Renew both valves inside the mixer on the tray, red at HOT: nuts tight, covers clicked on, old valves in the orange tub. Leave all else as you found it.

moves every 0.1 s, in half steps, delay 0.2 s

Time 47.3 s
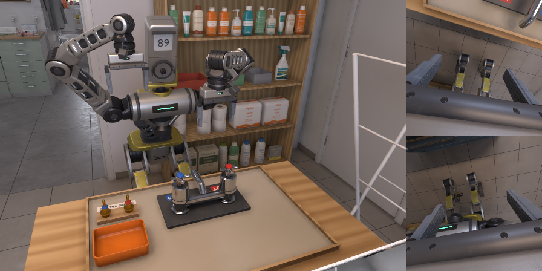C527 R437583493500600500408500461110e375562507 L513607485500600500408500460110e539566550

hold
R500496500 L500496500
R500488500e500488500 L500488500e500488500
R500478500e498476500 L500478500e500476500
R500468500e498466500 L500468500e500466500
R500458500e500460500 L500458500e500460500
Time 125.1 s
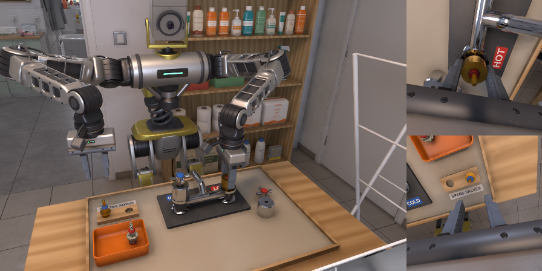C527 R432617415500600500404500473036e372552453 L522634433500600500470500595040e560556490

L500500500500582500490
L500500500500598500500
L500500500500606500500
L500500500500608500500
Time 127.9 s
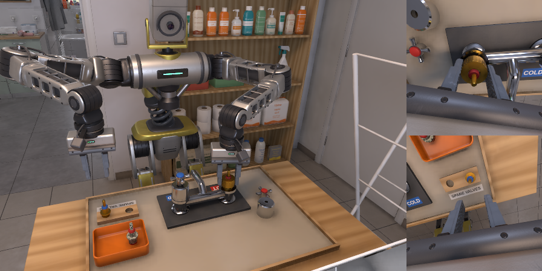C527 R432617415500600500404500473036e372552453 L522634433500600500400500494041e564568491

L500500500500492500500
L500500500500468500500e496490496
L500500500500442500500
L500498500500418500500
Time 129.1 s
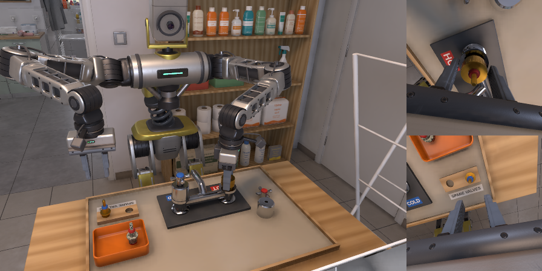C527 R432617415500600500404500473036e372552453 L522634433500600500479500402053e563565491

L500500500500392500500
L500500500500392500500
L500500500500392500500
L500500500500392500500
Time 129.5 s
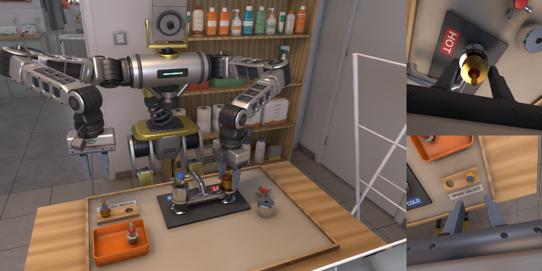C527 R432617415500600500404500473036e372552453 L522634433500600500565500424053e563563491

L500500500500392500500
L500500500500392500500e496484500
L498500500500392500500
L498500500500394500500
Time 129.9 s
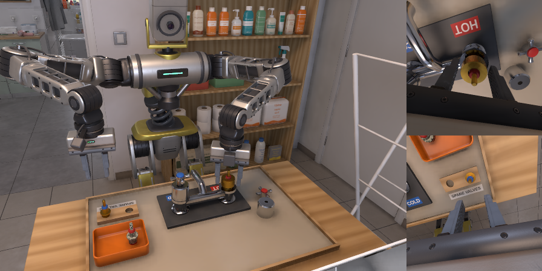C527 R432617415500600500404500473036e372552453 L522634433500600500599500485053e562562491

L500500500500394500500
L502500500500392500500
L500500500500392500500
L500500500502392500500
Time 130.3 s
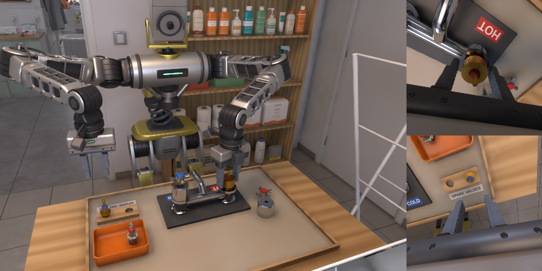C527 R432617415500600500404500473036e372552453 L522634433500600500572500569053e561559491

L500500500502396500500
L500500500500412500500
L500500500500434500460e494484500
L500500500500464500460
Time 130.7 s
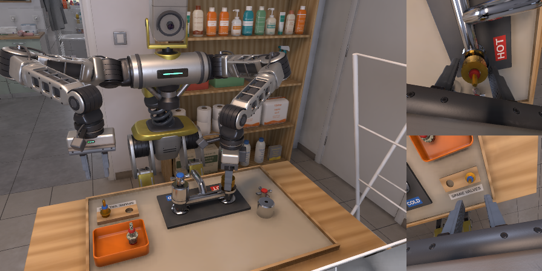C527 R432617415500600500404500473036e372552453 L522634433500600500500500600053e560557490

L500498500500496500460
L500500500500530500490
L500500500500558500490
L500500500500582500490
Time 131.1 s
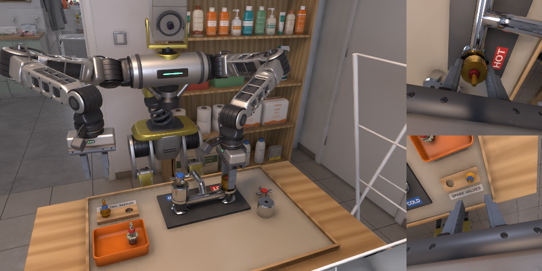C527 R432617415500600500404500473036e372552453 L522634433500600500471500596039e560555490

L500500500500598500500
L500500500500606500500
L500500500500608500500
L500500500500608500500
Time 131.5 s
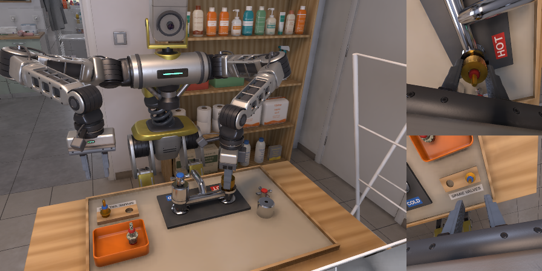C527 R432617415500600500404500473036e372552453 L522634433500600500518500598040e561558491

L500500500500608500500
L500500500500608500500
L500500500500608500500
L500500500500608500500
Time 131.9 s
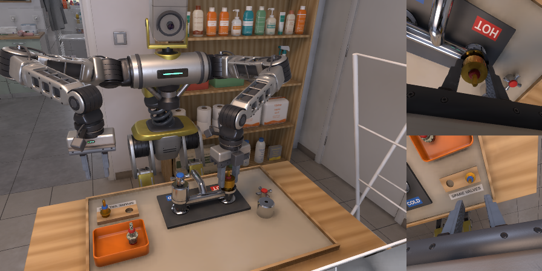C527 R432617415500600500404500473036e372552453 L522634433500600500589500546040e562560491

L500500500500608500500e502502502
L500500500500608502500
L500500500500608502500
L500500500500608500500
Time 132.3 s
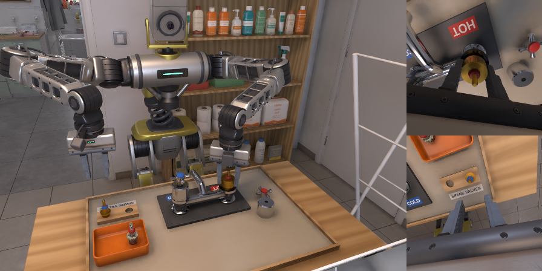C527 R432617415500600500404500473036e372552453 L522634433500600500594500467040e562562491

L500500500500608500500
L500500500500608500500
L500500500500608500500
L500500500500608500500
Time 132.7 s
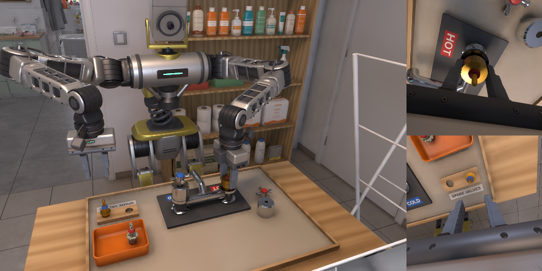C527 R432617415500600500404500473036e372552453 L522634433500600500540500408040e563564491

L500500500500608500500e500500500
L500500500500608500500
L500500500500608500500
L500500500500608500500
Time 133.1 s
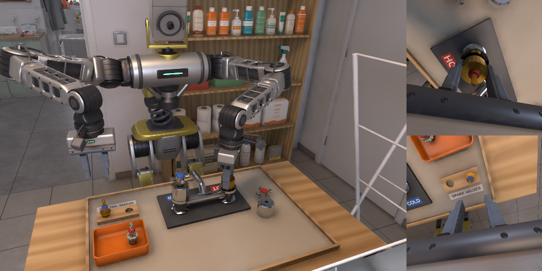C527 R432617415500600500404500473036e372552453 L522634433500600500461500408040e563566491

L500500500500604500500
L500500500500588500500
L500500500500568500500
L500500500500538500500
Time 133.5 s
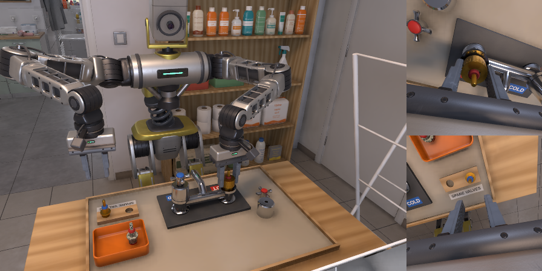C527 R432617415500600500404500473036e372551453 L522634434500600500410500456040e564567491

hold
L500500500500502500500
hold
hold
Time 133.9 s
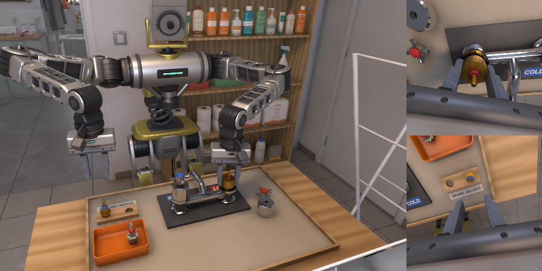C527 R432617415500600500404500473036e372551453 L522634434500600500400500495040e564567491

L500500500500498500513
L500500500500492500500
L500500500500468500500
L500500500500442500500
L500500500500418500500e496490496
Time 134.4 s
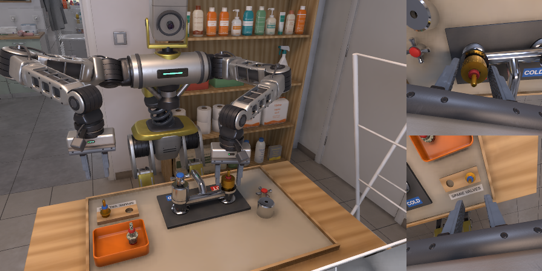C527 R432617415500600500404500473036e372551453 L522634434500600500400500495053e564567491

L500500500500402500500
L500498500500396500500
L500500500500394500500
L500500500500392500500
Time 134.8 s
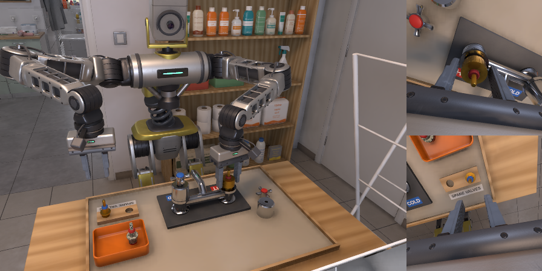C527 R432617415500600500404500473036e372551453 L522634433500600500420500440053e563566491

L500500500500392500500
L500500500500392500500e498490500
L500500500500392500500
L500500500500392500500
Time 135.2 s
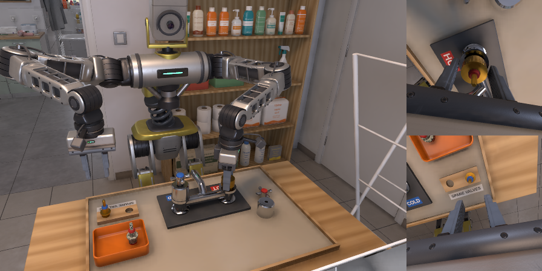C527 R432617415500600500404500473036e372551453 L522634433500600500489500401053e563565491

L500500500500392500500
L500500500500392500500
L500500500500392500500e496488498
L500500500500392500500
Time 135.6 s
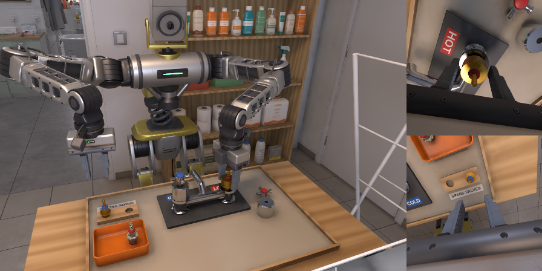C527 R432617415500600500404500473036e372552453 L522634433500600500565500424053e563564491

L500500500500392500500
L500500500500392500500
L500500500500392500500
L500500500500392500500
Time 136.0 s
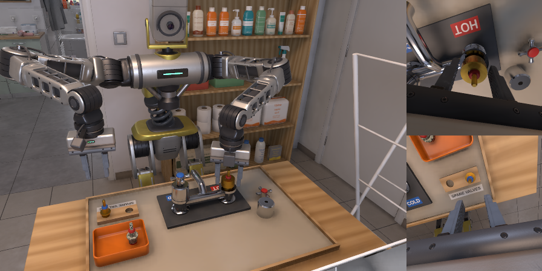C527 R432617415500600500404500473036e372552453 L522634433500600500599500485053e562562491

L498500500500392500500e494484498
L498500500500392500500
L500498500500392500500
L502500500502394500500
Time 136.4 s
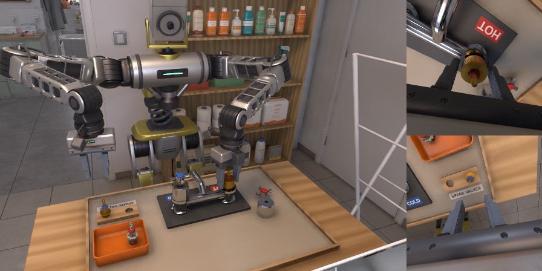C527 R432617415500600500404500473036e372552453 L522634433500600500572500570053e562560491

L502500500502398500500
L500500500500412500500
L498500500500432500460
L500500500500464500460
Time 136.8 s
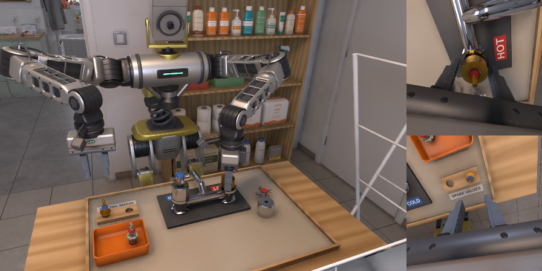C527 R432617415500600500404500473036e372552453 L522634433500600500509500600053e560557490

L500500500500496500460
L500500500500530500490
L500500500500558500490
L500500500500582500490
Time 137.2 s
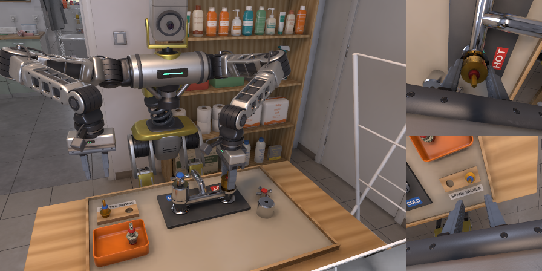C527 R432617415500600500404500473036e372552453 L522634433500600500471500596040e560557490

L500500500500598500500
L500500500500606500500
L500500500500608500500e502502502
L500500500500608500500
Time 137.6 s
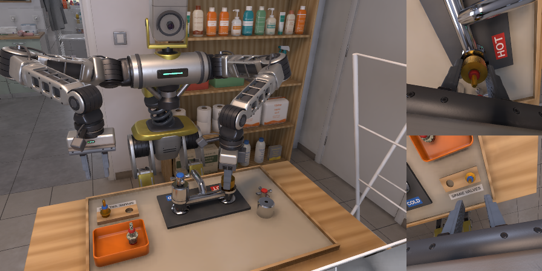C527 R432617415500600500404500473036e372552453 L522634434500600500518500598040e561559490

L500500500500608500500
L500500500500608500500
L500500500500608500500
L500500500500608502500
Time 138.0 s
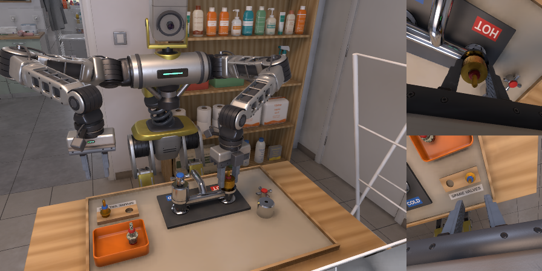C527 R432617415500600500404500473036e372552453 L522634434500600500589500546040e562560491

L500500500500608502500
L500500500500608502500
L500500500500608502500
L500500500500608502500
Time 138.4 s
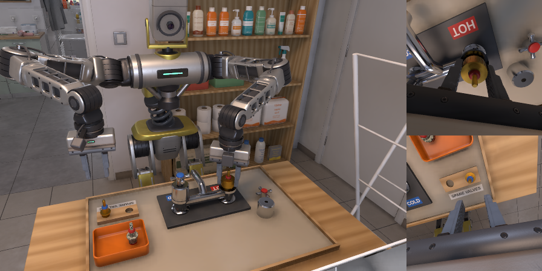C527 R432617415500600500404500473036e372552453 L522634434500600500597500477040e562563491

L500500500500608502500e500504498
L500500500500608502500
L500500500500608500500
L500500500500608500500
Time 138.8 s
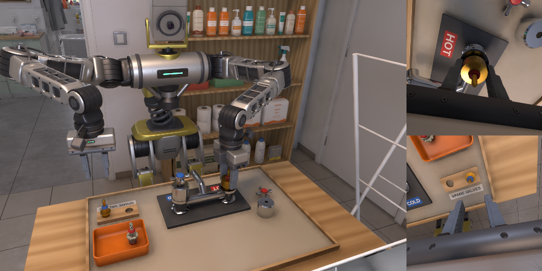C527 R432617415500600500404500473036e372552453 L522634434500600500549500413040e563564491

L500500500500608500500
L500500500500608500500
L500500500500608500500
L500500500500610500500
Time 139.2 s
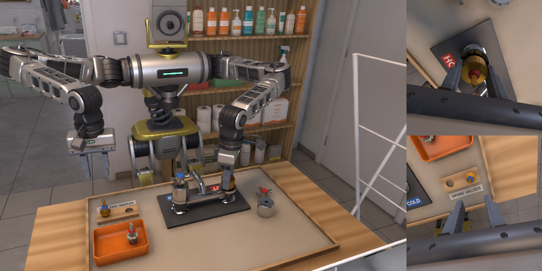C527 R432617415500600500404500473036e372551453 L522634433500600500461500408040e564566491

L500500500500606500490e498498498
L500500500500590500490
L500500500500570500490
L500500502500542500490
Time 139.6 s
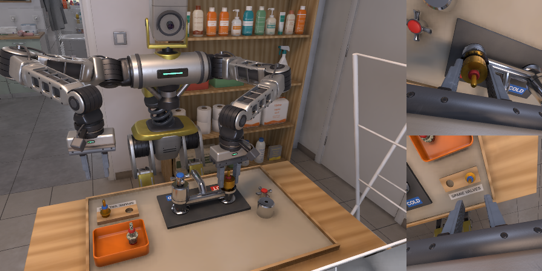C527 R432617415500600500404500473036e372552453 L522634433500600500407500463041e563567491

L500500502500516500490
hold
hold
hold
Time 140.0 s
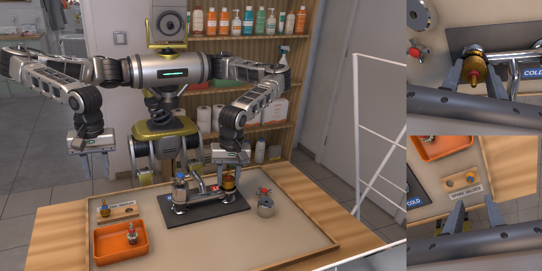C527 R432617415500600500404500473036e372552453 L522634433500600500400500494040e564567491

hold
L500500502500502500517
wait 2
L500500498500502500500
L500486498
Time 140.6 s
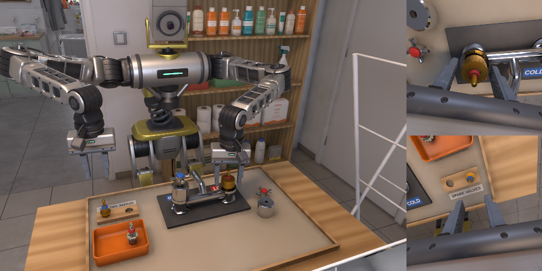C527 R432617415500600500404500473036e372552453 L522634434500600500400500495056e564567491

L500462500
L512442495500496500503
L535434485500488500500
L558458473500482500504
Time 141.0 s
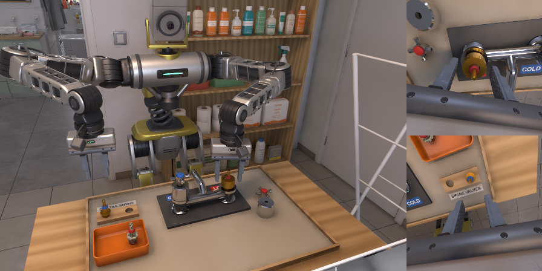C527 R432617415500600500404500473036e372552453 L522629433500600500400500495058e564565492

L578502466500476500500
R500500500 L583542463500472500503
L580566466500474500500
L566566473500480500500
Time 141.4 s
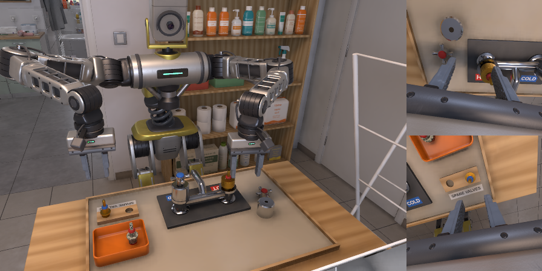C527 R432617415500600500404500473036e372552453 L534623428500600500401500483063e565563493

L550552478500484498500
L531530486500490498500
L512512495
L502502500
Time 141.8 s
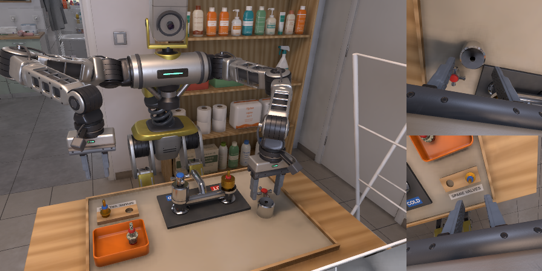C527 R432617415500600500404500473036e372552453 L549637422500600501406500466066e564570492

hold
hold
L500516498
L500532498
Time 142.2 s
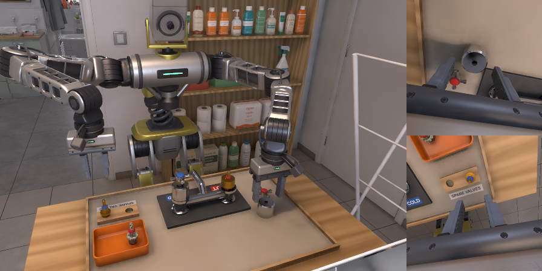C527 R432617415500600500404500473036e372552453 L550637421500600500406500465066e564571491

L498544500
L500546500
L500540500
L500528500
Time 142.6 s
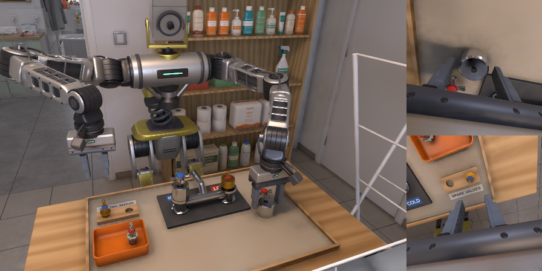C527 R432617415500600500404500473036e372552453 L550643421500600500406500465066e563575491

L500516500
L500504500
hold
L500500500500500500460
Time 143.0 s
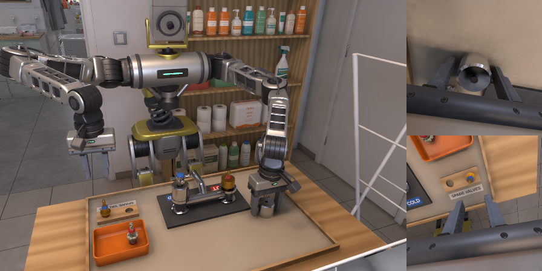C527 R432617415500600500404500473036e372552453 L550650421500600500406500465066e562578490

L500500500500500500460
L500500500500500500460
hold
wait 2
L500500500500500500460
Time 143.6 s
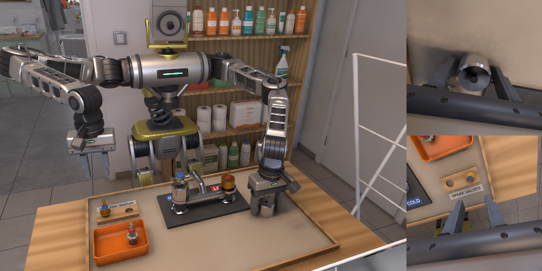C527 R432617415500600500404500473036e372552453 L550650421500600500406500465062e562578490

L500500500500500500490
L500500500500500500490
L500500500500500500490
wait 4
L490478505
L481454510
L465430515
L452418522e513448511
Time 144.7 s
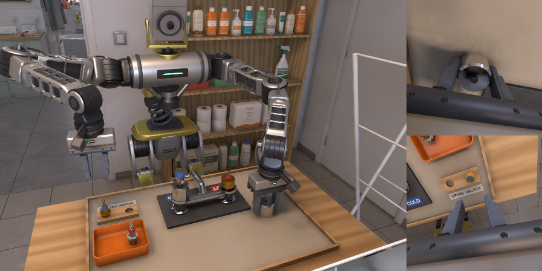C527 R432617415500600500404500473036e372552453 L549648422500600500406500465049e563577491

L444412525e507442508
L442414525
L436424527
L430438532
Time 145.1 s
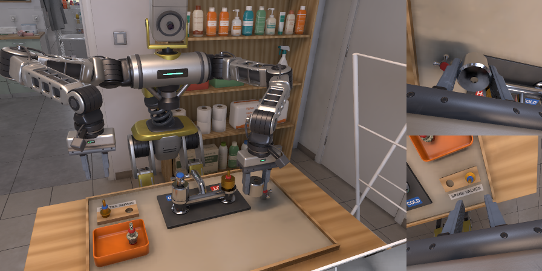C527 R432617415500600500404500473036e372552453 L540631426500600500406500465049e565566493

L438460527
L451482520
L473494512
hold
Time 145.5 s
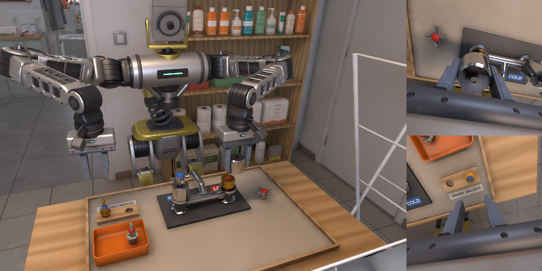C527 R432617415500600500404500473036e372552453 L527618431500600500406500465049e564559493

L500500500
hold
L500504500
L500520500
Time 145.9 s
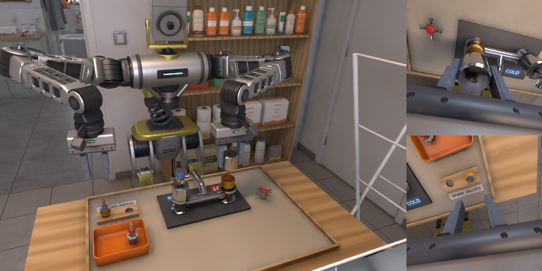C527 R432617415500600500404500473036e372552453 L522617434500600500406500465049e563558492

L500538498
L500546498
L500544500
L500540500
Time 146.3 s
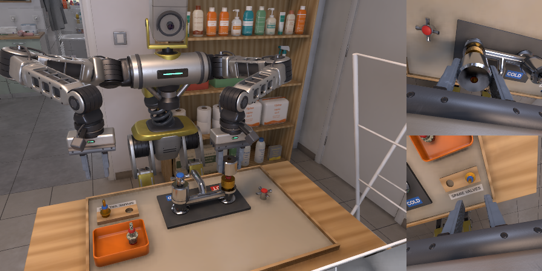C527 R432617415500600500404500473036e372552453 L522623433500600501406500465049e563560492

L502534500
L500532500
L500530500
L500528500
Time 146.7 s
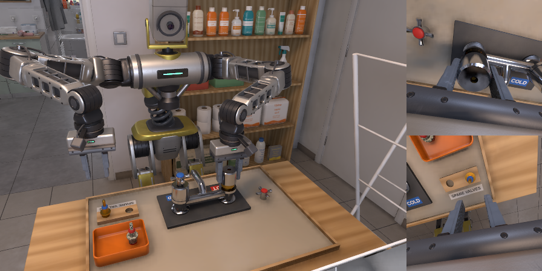C527 R432617415500600500404500473036e372552453 L522630433500600501406500465049e563565491

L500524500
L500524500
L500532500
L500532500
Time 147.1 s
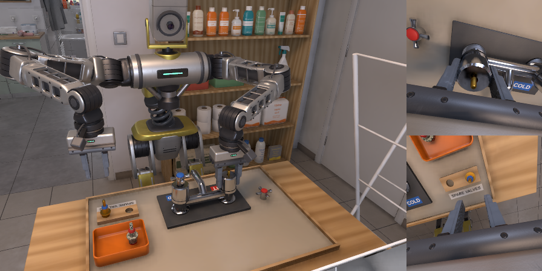C527 R432617415500600500404500473036e372552453 L522635433500600500406500465049e563567491

hold
hold
L500510500
L500498500500498500500
L500496500
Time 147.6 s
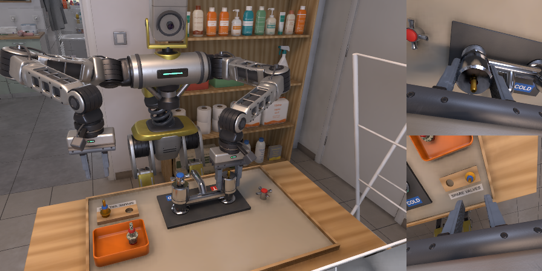C527 R431617415500600500404500473036e372552453 L522637433500600500406500465049e563568491

L500496500500500500500
hold
hold
L500496500
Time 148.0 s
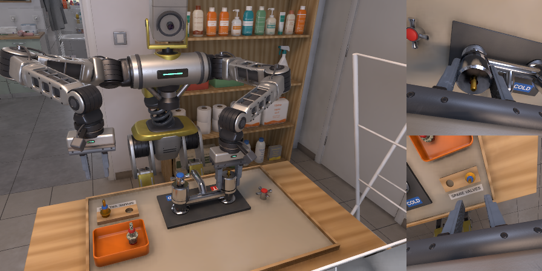C527 R432617415500600500404500473036e372552453 L522636433500600500406500465049e563568491

hold
L500506500
L500520500
L500526500
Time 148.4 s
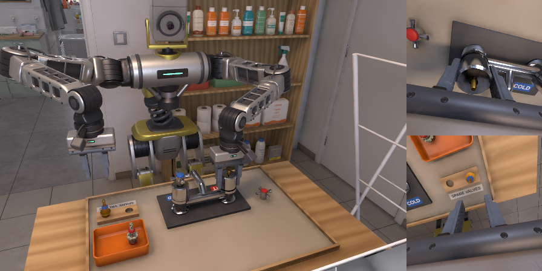C527 R432617415500600500404500473036e372552453 L522636433500600500406500465049e563568491

L500536502
L500536502
hold
hold
